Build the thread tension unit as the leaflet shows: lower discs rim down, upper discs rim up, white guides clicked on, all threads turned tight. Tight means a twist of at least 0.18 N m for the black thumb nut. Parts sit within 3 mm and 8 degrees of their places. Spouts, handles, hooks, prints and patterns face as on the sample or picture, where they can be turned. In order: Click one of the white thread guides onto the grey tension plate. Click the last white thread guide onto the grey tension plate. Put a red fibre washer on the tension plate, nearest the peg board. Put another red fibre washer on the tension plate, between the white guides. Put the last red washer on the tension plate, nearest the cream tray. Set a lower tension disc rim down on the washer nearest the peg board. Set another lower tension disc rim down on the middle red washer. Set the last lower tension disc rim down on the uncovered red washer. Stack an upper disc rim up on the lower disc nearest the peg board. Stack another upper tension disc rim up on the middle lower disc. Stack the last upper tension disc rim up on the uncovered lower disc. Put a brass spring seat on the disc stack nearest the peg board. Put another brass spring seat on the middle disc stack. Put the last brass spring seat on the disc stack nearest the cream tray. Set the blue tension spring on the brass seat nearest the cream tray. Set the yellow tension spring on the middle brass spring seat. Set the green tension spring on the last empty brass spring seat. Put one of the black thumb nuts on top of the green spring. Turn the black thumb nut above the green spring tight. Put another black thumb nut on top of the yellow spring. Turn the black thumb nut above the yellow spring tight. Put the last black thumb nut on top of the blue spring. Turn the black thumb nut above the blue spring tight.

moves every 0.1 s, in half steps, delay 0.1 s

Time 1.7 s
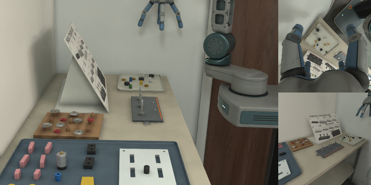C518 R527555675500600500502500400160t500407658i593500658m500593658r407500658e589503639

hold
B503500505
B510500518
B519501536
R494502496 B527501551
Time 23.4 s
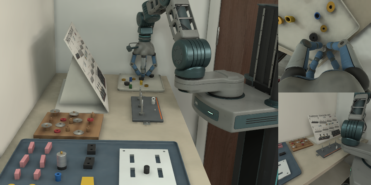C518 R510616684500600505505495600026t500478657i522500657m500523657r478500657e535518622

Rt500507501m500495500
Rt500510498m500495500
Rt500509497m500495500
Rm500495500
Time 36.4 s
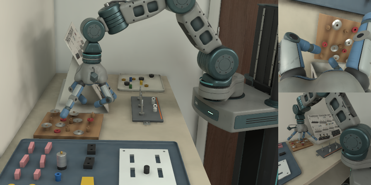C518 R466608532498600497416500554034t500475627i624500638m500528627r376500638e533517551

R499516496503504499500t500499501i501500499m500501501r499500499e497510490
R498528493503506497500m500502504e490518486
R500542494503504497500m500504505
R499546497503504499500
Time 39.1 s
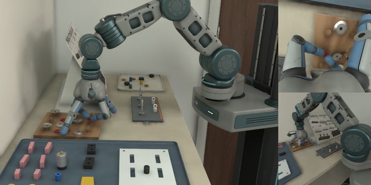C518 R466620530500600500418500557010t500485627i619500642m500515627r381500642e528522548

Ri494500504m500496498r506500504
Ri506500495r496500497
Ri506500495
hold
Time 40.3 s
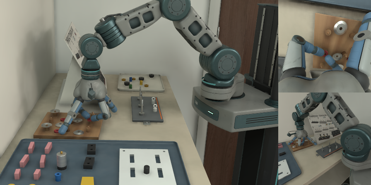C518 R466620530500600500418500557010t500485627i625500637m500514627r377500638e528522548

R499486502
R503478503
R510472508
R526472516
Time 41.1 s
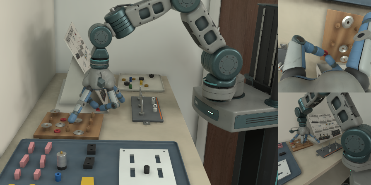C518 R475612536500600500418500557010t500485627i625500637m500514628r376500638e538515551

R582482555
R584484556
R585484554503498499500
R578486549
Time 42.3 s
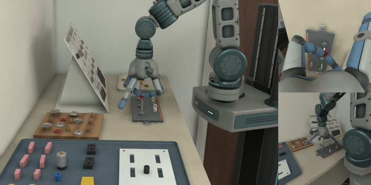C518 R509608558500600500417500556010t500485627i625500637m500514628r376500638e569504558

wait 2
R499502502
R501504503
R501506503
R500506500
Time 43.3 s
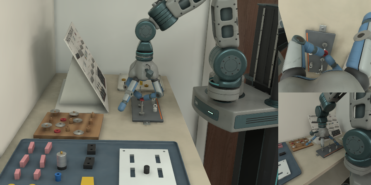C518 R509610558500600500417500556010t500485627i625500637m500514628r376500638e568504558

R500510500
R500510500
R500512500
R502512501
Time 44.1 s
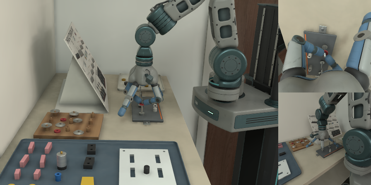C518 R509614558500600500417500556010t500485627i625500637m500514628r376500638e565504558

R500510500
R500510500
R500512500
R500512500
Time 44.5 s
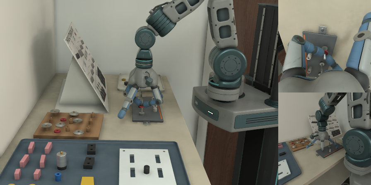C518 R509617558500600500417500556010t500485627i625500637m500514628r376500638e564505558

R499512502
R500510500
R502510501e499508497
R500512500
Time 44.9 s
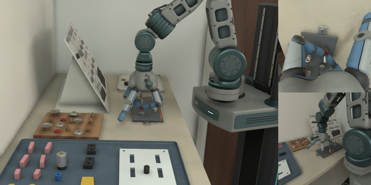C518 R509619558500600500417500556010t500485627i625500637m500514628r376500638e562505558

R500510500
R499508502
R499508502
R500506500
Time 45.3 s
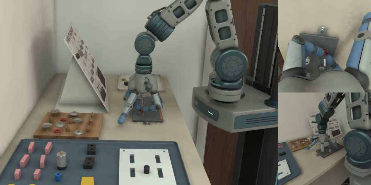C518 R509621558500600500417500556010t500485627i625500637m500514628r376500638e561506557

R500504500
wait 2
Rt500501499m500498499r499500499
R500500500t500499500m500500501r501500500
R500498500t500498500m500502500r501500500
Rt500495500m500505500r499500500
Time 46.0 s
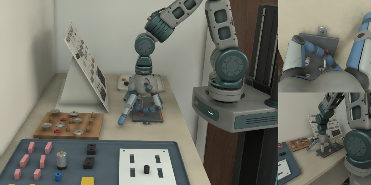C518 R509622558500600500417500556010t500485627i625500637m500514628r377500638e560507557

R500498500t500492500m500510500r497500498
R499494502i499500501r499500499
R499482502r499500500
R500468500
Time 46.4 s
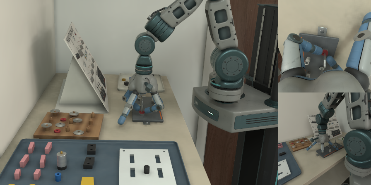C518 R509621558500600500417500556025t500478627i625500637m500522628r376500638e561506558

R500454500
R499448497
R491456490
R478470479
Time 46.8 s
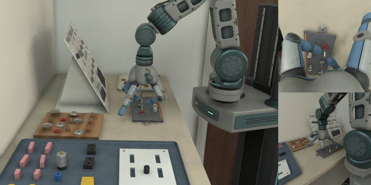C518 R509613558500600500417500556028t500477628i625500638m500524628r375500638e567505557

R464484464
R450492450498498499500
R437500437
R428504428499496502500
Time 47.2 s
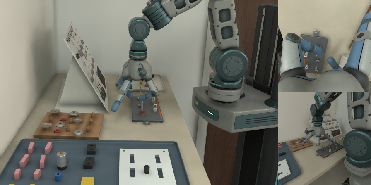C518 R503608552500600500417500556028t500477628i625500638m500524628r375500638e563505556

R422506421499496502500
R421508419497496501500
R418508420
R420508421497498503500
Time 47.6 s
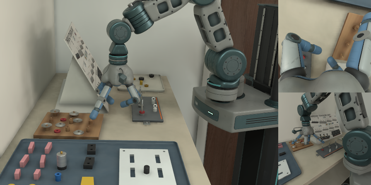C518 R486609534500600500415500553029t500477627i625500638m500524628r375500638e547511551

R428508428
R439506438497498501500
R456504457497498501500
R471502473
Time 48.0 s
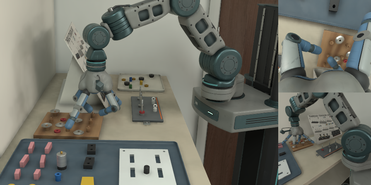C518 R471611519500600499415501552029t500477627i625500638m500524628r375500638e533520544

R486500486
R495500496
hold
hold
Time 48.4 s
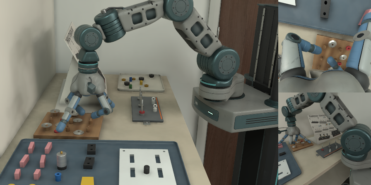C518 R467611515500600499415501552029t500477627i625500638m500524628r375500638e530522543

hold
R500514500e502508494
R502528501
R502540501
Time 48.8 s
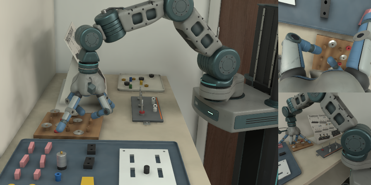C518 R467612515500600498415501552029t500477627i625500638m500524628r375500638e530523542

R499546502
R499538502
R500526500
R500516500
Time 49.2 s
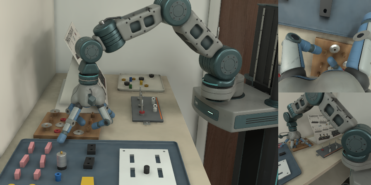C518 R467621515500600498415501552029t500477627i625500638m500524628r375500638e528526541

R500512500
R500506500
hold
hold
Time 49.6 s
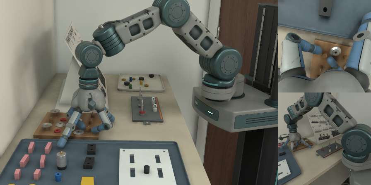C518 R467623515500600498415501552029t500477627i625500638m500524628r375500638e527527541

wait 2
Rt500505500m500495500
hold
Rt500505500m500495500
Rt500505500m500494500
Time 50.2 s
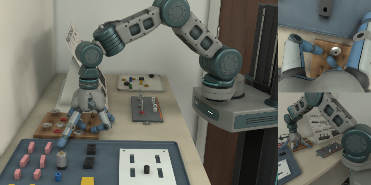C518 R467623515500600498415500552021t500481628i625500638m500520628r375500638e527526541

Rt500505500m500495500
Rt500505500m500495500
Rm500494500
Rt500501499m500498498
Rt500503497i497500503m500495495r503500503
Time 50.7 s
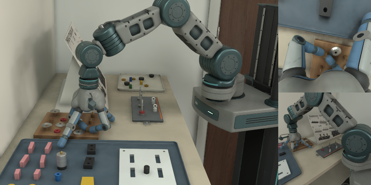C518 R467623515499600498415500552010t500486628i625500638m500515629r375500638e527526541

Rt500505494i494500506m500492491r507500506
Ri493500506r507500506
Rt500506495i493500506m500491492r507500506
Ri493500506r507500505
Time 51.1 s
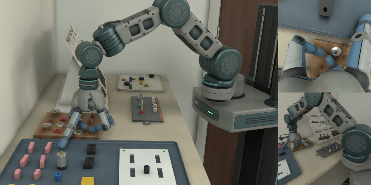C518 R467624515500600498415500552009t500486627i620500642m500514627r381500642e527527541

Rm500492493r507500505
Rt500505496i493500506r507500505
Rt500505497i505500496r495500496
Rr493500494
Rr492500494
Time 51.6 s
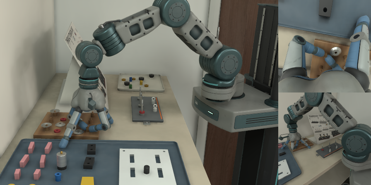C518 R467623515499600498415500552008t500487627i617500644m500514627r383500644e527526541

Rt500505496i505500495r493500493
Rr497500497
Ri501500499
hold
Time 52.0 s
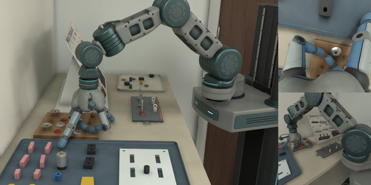C518 R467623515500600498415501552008t500487627i624500639m500514627r375500637e527527541

hold
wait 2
R504500499
R507500498
R514500496502498501500
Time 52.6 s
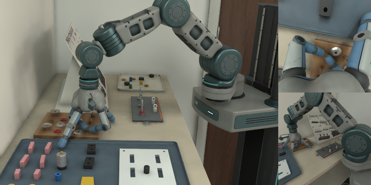C518 R467624515499600498415500552008t500487627i623500639m500514627r375500637e527526541

R519500494
R522498491500498500500
R520500492500498500500
R519500494499496502500
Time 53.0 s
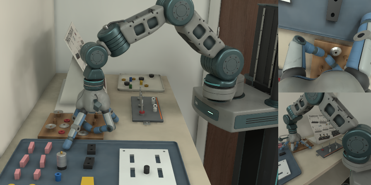C518 R471624514499600499414500551008t500487627i623500639m500514627r375500637e530525540

R522500493
R522498493500498500500
R518500492
R513500494
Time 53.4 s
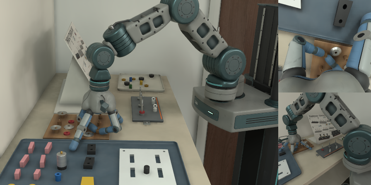C518 R475624512499600499413500549008t500487627i623500639m500514627r375500637e533523539

R510500497
R506500500
hold
hold
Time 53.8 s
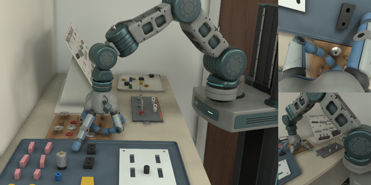C518 R477624512499600499413500549008t500487627i623500639m500514627r375500637e535523539

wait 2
R498498499t500502498m500496496r501500501
Rt500500499m500500499r501500500
R500496500t500498500m500502500r500500499
R500496500t500496500m500504500r499500499
R500496500t500489500m500510500r499500500
R500494500t500489500i501500499m500511499r500500501
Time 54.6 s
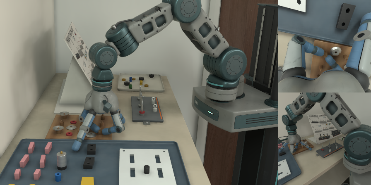C518 R477623512499600499413500549013t500485627i623500639m500517628r377500638e535522539

R500484500t500493500m500507499r501500501
R500472500m500502500
R492464499500502500500
R484464498500510500500
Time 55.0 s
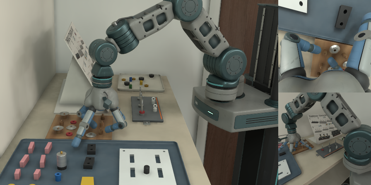C518 R477620512499600499413499549032t500475627i624500638m500526627r376500638e536521539

R474472495501534498500
R468482495501558498500
R464490494500568500500
R466492494500572500500
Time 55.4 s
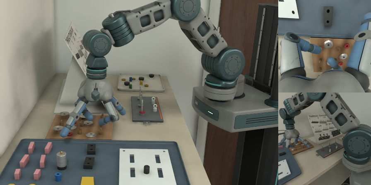C518 R472614511499600499427500568031t500475627i624500638m500525628r376500638e534522540

R465494496500572500500
R463496495500572500500
R464498494500572500500e473530492
R464498494500570500500e470530494
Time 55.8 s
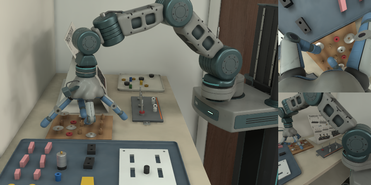C518 R464612510499600500472500596031t500475627i624500638m500525628r376500638e528527539

R466496494498570499500e472532496
R463496495498568499500
R468498495500550500500
R473498497500530500500
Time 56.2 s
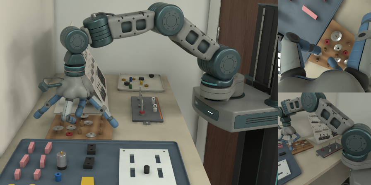C518 R457611508500600500523500597031t500475627i624500638m500525628r376500638e522534537

R484498498500514500500
hold
hold
hold
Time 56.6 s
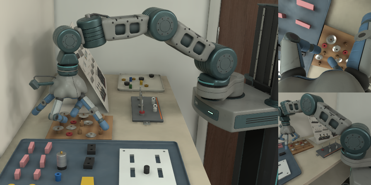C518 R453611508500600501537499593031t500475627i624500638m500525628r376500638e518537537

hold
R500514500499498497500
R501528498496496494500
R500542500496494494500
R499546502498496495500
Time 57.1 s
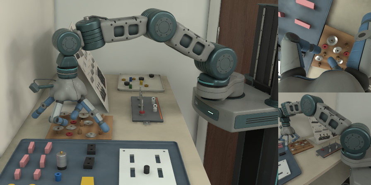C518 R453614508502600499536500593031t500475627i624500638m500525628r376500638e517538538

R500538500
R500526500
R500516500
R500512500
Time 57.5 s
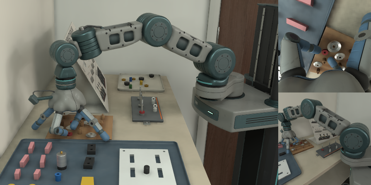C518 R453622508505600499534500594031t500475627i624500638m500525628r376500638e514541538

hold
hold
hold
hold
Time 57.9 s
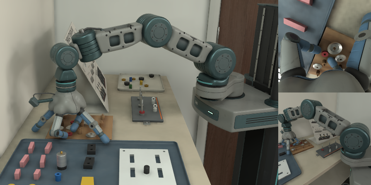C518 R453624508504600498534500594031t500475627i624500638m500525628r376500638e514542538

hold
Rt500505500m500495500
hold
Rt500505500m500495500
Rt500505500m500495500
Rt500505500m500495500
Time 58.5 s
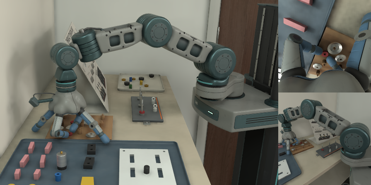C518 R453624508504600498534500594021t500480627i624500638m500520628r376500638e514542538

Rt500505500m500495500
Rt500505500m500495500
Rt500505500m500495500
R500502500t500500499m500499498
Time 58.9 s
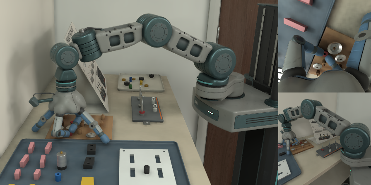C518 R453623508504600498534500594010t500486627i624500638m500515628r376500638e514542538

Rt500501498i496500504m500497497r503500503
Ri493500506r504500504
Rt500502499m500496498r505500505
Rr507500505
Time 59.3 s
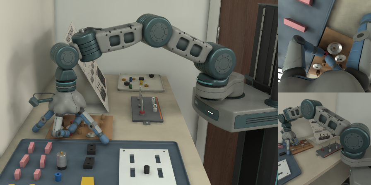C518 R453623508504600498534500594010t500485627i622500640m500515627r379500641e514542538

Ri493500505r505500504
hold
R502502501499498497500i504500496r496500497
Ri504500497r497500497
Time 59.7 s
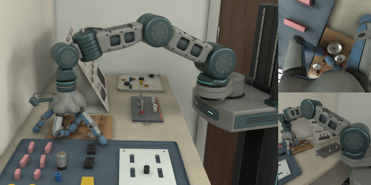C518 R453623508504600498534500594010t500485627i620500641m500514628r384500645e514542538

Ri502500498r498500498
Rr498500498
Ri502500498r496500496
Ri500500501r495500496
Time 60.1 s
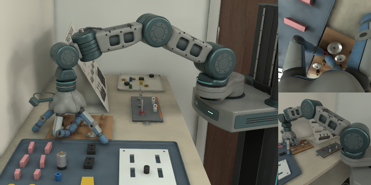C518 R453623508504600498533500594010t500485627i623500639m500514628r381500642e514542538

hold
hold
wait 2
R500496500
R502488501
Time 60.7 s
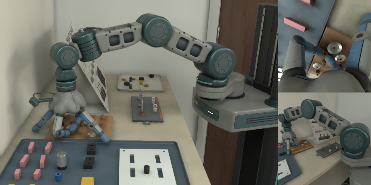C518 R453623508505600498533500594010t500485627i623500639m500514628r376500638e514542538

R506476502
R513468507
R522466514
R532470524
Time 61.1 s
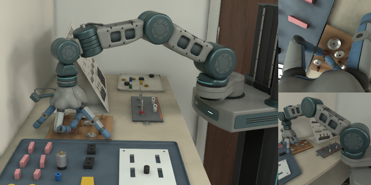C518 R455619508505600498533500594010t500485628i623500639m500514628r376500638e516539539

R546478531
R557484537
R567488543502502501500
R574490550
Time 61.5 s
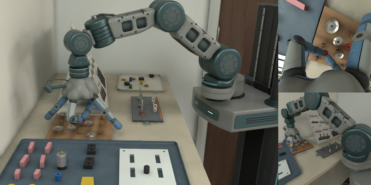C518 R464614515504600498533501594010t500485628i623500639m500514628r376500638e525529542

R582492555e580452520
R588492557502502501500e584458519
R590492558
R589492559502502501500
